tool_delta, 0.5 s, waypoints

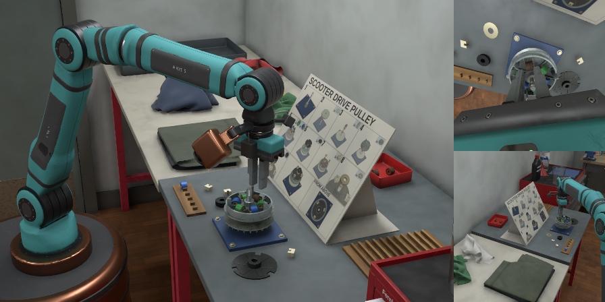R 66 666 1276, -1 100 0, 74 0 -67, 18. Base. Camera 786, 0 42 91, 100 1 0

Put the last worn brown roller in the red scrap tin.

R500500531500500500500 B500500500
